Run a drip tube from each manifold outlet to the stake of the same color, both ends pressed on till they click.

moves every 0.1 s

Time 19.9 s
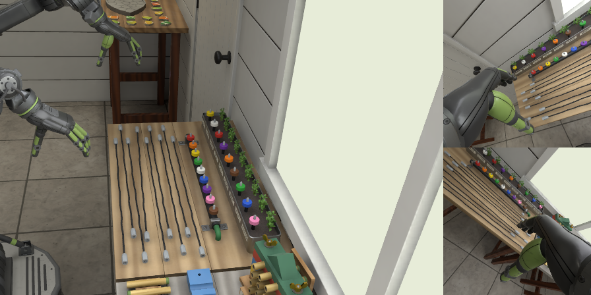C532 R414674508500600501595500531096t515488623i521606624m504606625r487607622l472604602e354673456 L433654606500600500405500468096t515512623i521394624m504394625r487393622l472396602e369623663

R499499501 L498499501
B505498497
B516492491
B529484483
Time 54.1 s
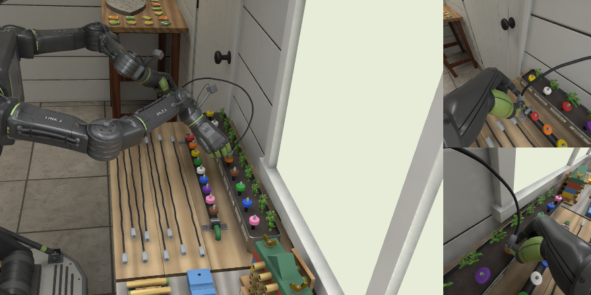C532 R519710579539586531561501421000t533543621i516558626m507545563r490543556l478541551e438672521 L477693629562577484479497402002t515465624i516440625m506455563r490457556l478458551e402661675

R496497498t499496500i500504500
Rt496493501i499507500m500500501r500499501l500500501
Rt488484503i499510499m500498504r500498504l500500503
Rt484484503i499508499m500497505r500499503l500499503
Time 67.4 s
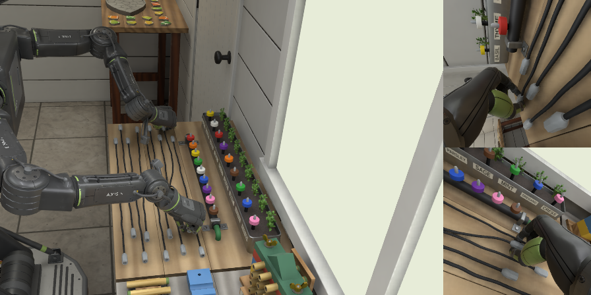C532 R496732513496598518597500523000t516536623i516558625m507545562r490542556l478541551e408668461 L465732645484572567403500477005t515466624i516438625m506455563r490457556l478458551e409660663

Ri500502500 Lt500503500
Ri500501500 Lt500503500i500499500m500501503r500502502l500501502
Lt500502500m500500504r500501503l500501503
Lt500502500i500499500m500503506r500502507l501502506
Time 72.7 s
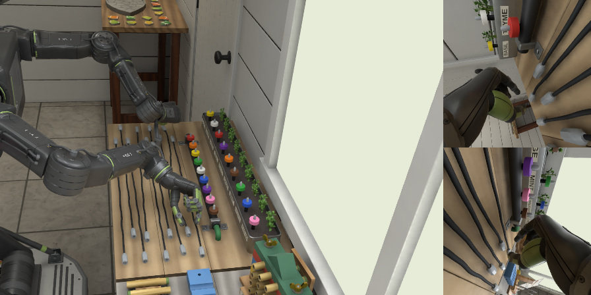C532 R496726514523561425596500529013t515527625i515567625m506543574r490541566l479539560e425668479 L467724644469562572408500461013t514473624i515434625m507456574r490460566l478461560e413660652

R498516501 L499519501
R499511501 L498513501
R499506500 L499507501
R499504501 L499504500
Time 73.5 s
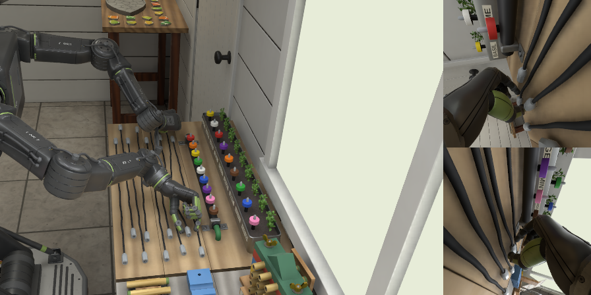C532 R496732515524562425596499530013t515527625i515567625m506543574r490541566l479539560e426672481 L467732644468562572409500460013t514473624i515434625m507456574r490460566l478461560e413666649

hold
hold
hold
Li500499500
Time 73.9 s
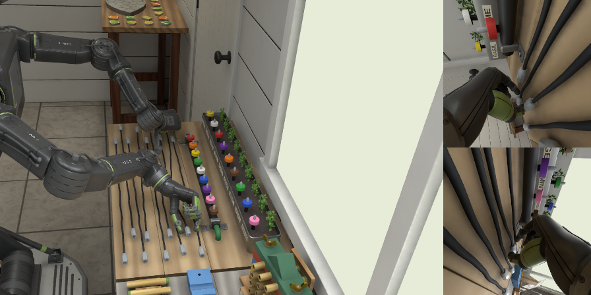C532 R496732515524562425596499530013t515527625i515567625m506543574r490541566l479539560e426672481 L467732644468562572409500460013t514473624i515434625m507456574r490460566l478461560e413666649

hold
R498501500t500506500i501495500 Lt501496500i500504500
R498500500
R498499500t500506500i501494500
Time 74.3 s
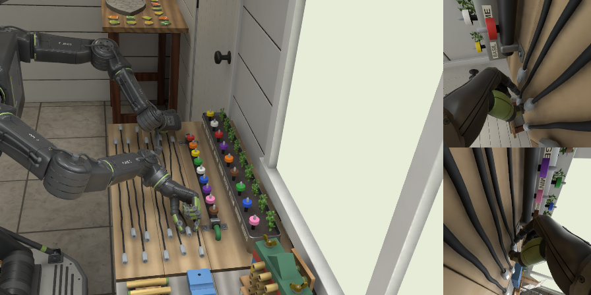C532 R496733514524562425595500530007t515532625i515563626m506543574r490541566l479539560e426672481 L467732644468561572409500460010t514470624i515435626m507456574r490460566l478461560e413666649

Rt500506500i500494500 Lt501496500i501506500
R499498501t500506500i500494500
Rt500504500 Lt501496500i501507499
Rt501507498i501493498r500500499 Lt500496500i501508499
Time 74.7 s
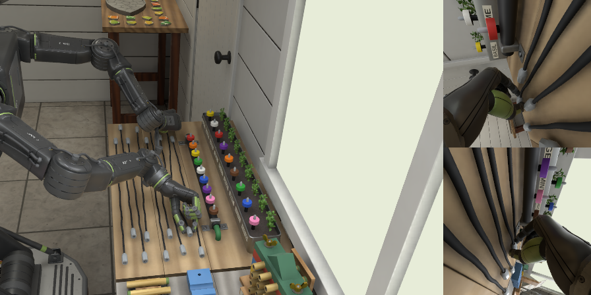C532 R496732515523562425595500530002t514534626i515560626m506543574r490541566l479539560e425672481 L467732644468561572409500460005t515467624i515439626m507456574r490460566l478461560e413666649

Rt502514495i503487495m500500497r500500497l501500498 Lt500496500
Rt503520492i504481492 Lt500499500i500504499
Rt502513496i502488496m500500498r500500499 Lt501492497i502510496m500500498r500500498l501499499
Rt500502500i499497500m500500502r500500501l500500501 Lt502485494i503517493m500500497r500500497l501500497
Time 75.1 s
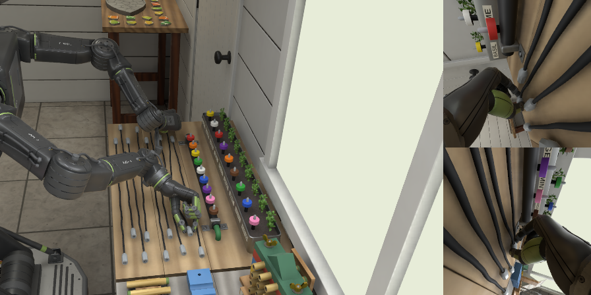C532 R496732514523562425596500530000t515536625i517559626m506543571r491541564l479539558e426672480 L467732644468561572409500460002t515466624i516441626m507456573r490460565l479461559e413666649

Rt500497501i499502501r500500502 Lt502482493i503519492m500500497
Rt500495500i499504500 Lm500500497r500500497l501500497
Rt500493500i499506499 Lm500500497r500500497
Rt500493499i499507499 Lm500500497l501499498
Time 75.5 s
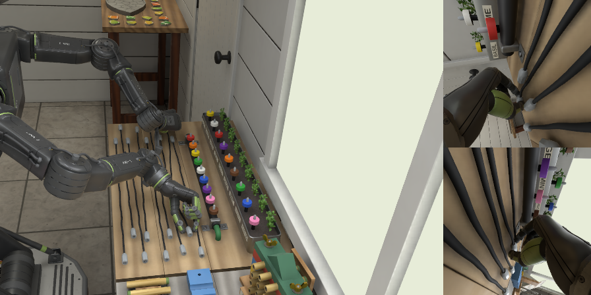C532 R496732515523562425595500530009t515530625i515564626m507543574r491541566l479539559e426672481 L467732645468561572409500460001t515465624i516442625m507456570r490460561l479461555e413666649

Rt500497499i499503499 Lm500500497r500500497l500500498
hold
Ri500499500m500500501 Lm500500497r500499497l500500498
Rt500501500
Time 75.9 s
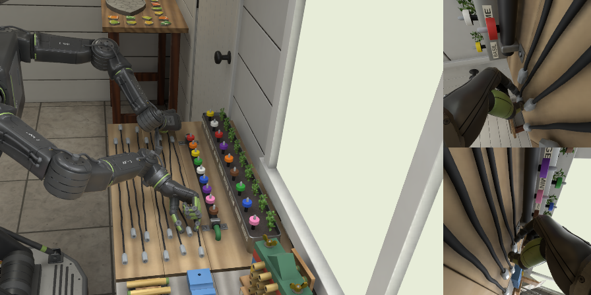C532 R496732515523562425595500530012t515528624i515566625m507543574r491541566l479539559e425672481 L467732645468561572409500460001t515465624i516442625m507456567r490460559l479461553e413666649

R499498501i500499500 Lm500500497l500499498
R498498502
R498498503 Lm500499497r499499499l500499499
hold
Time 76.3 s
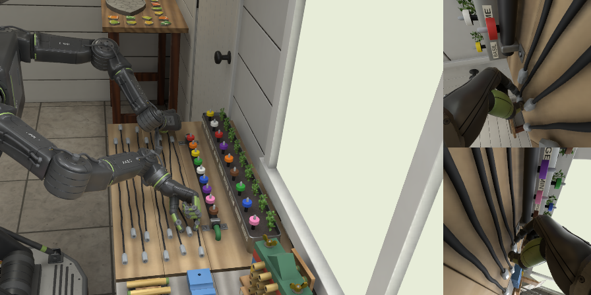C532 R496732515523562425595500530011t515529624i515565625m507543574r491541566l479539559e426672481 L467732645468561572409500460002t515465624i516441625m507455563r490459557l478459552e413666649

hold
Lr500499499l500499499
hold
Rt500505500i500495500
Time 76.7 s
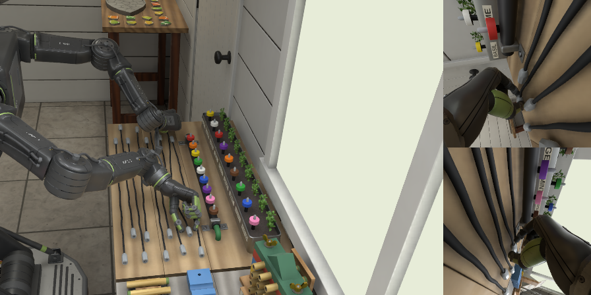C532 R496732515523562425595500530010t515529624i515565625m507543574r491541566l479539559e426672481 L467732645468561572409500460002t515465624i516441625m507454562r490458556l478458551e413666649

hold
Ri500495500
Rt500504500i500495500
Rt500504500i500495500
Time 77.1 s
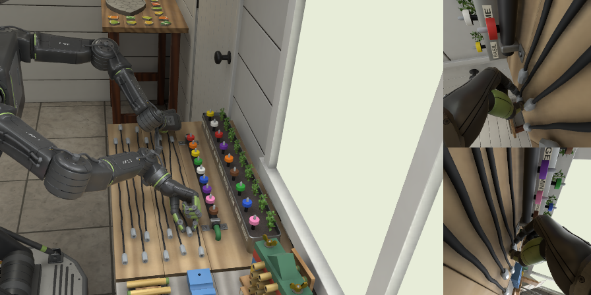C532 R496732515523562425595500530003t515533625i515560626m507543575r491541566l479539559e426672481 L467732645468561572409500460002t515465624i516442625m507454562r490458556l478458551e413666649

Rt501504499i501496499m500500499
Rt501510496i502489496m500500497r499500498l500501498
Rt502517494i503483493r499500497l500500497
Rt502518494i503483493m500500497l501500497
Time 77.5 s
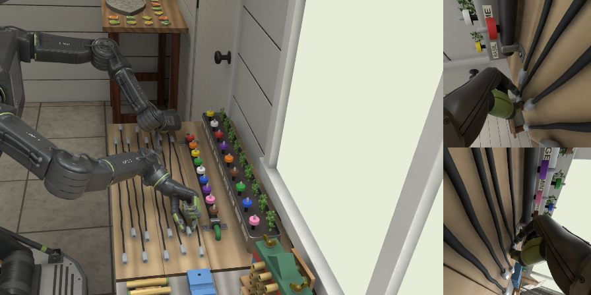C532 R496732515523562425595500530001t515534624i516558625m507543572r490541563l479539557e426672481 L467732645468561572409500460002t515465624i516441625m507454562r490458556l478458551e413666649

R499499501t502519494i503482493m500500497r500500497l501501498
Rm500500497r500500497l501501498
Rm500500497l500500498
Rm500500497r500500497l500500498
hold
Rm500500497r500501497l500501498
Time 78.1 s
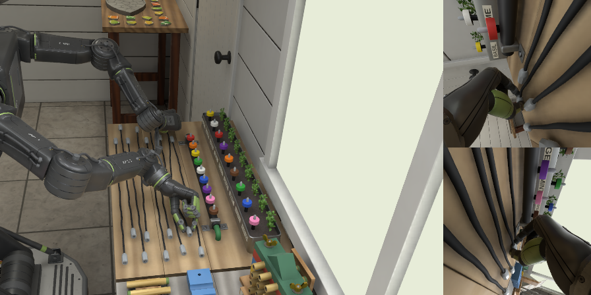C532 R496732515523562425595500530001t515535624i516558625m507544567r490540559l479540553e426672481 L467732645468561572409500460002t515465624i516441625m507454562r490458556l478458551e413666649

R499495501 L498496500
R498482503m500500497r500501498l500501498 L499484498
R498466508503502499500 L501468497498498497500t501487496i502515495r500499500
R497453518512507496500 L502454496492494490500t501493498i502509497e498472512
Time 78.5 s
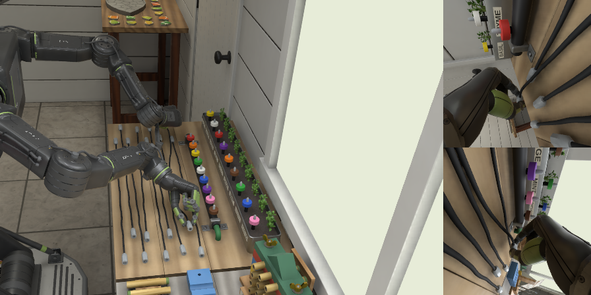C532 R496725517523563426596499529001t515535624i516558625m507544564r490541557l478541551e426670480 L467726643468563571409501459002t515465624i516442625m507454562r490458556l478458551e413662651

R496448525520512494500m500501499r500501499l500501499 L502447495488491484500t501494498e494469517
R497450529524514493500e507486508 L503449496485489480500e492473520
R497454531526515492500e508488512 L503454497484488479500t501491498
R497455531527516492500e508489513 L504455497483487478500t501492498i501507498
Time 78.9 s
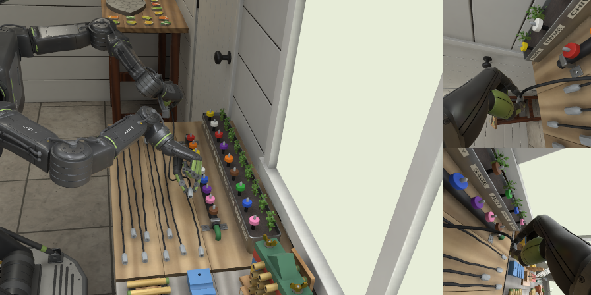C532 R495707527518580443598485510002t515535624i516558625m507545563r490542556l478542551e428664482 L469708641477581554417512446003t515467624i517442625m507454562r490457556l478458551e410650659

R498459530527516493500 L503459497483487478500e490479515
R502465531527516492500 L501463496483488478500e489479515
R507474534527516492500 L500470494483488478500e490487514
R515486539527516492500 L499480493483487478500
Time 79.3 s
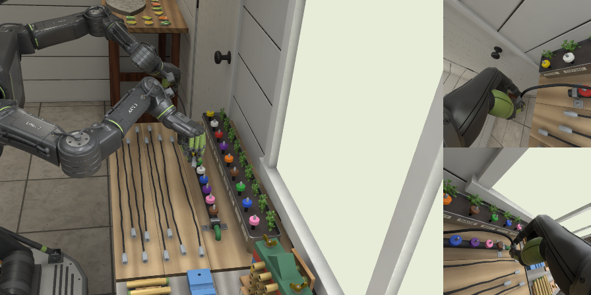C532 R497691544520596480593475474002t515535624i516558625m507545563r490542556l478542550e432661489 L471690637502597524436520425003t515466624i516442626m507454562r490457556l478458551e405642666

R522496542526516492500 L499487493483487478500
R525500543526516491500 L499490493484488478500
R524501543527516491500 L498492492484488478500
R523503543527516491500 L498493491483488477500
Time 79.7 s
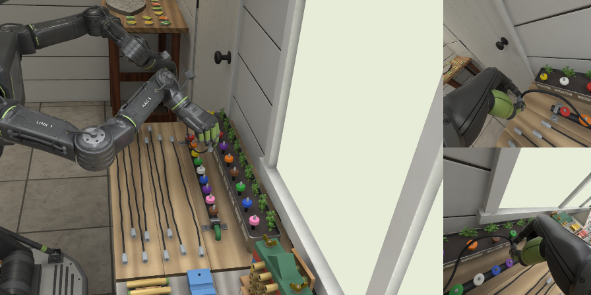C532 R508690563530595513580482443002t515535624i516558625m507545563r490542556l478542550e437667504 L472686633531595502458516411003t515466624i517442626m507454562r490457556l478458551e402645672

R523506540526515491500 L499497491483488478500
R523513533524514492500 L503508494485489480500
R520521523520512493500 L507517498488490484500e499518504
R515522512514508495500e497515512 L508520500491494489500e501518503
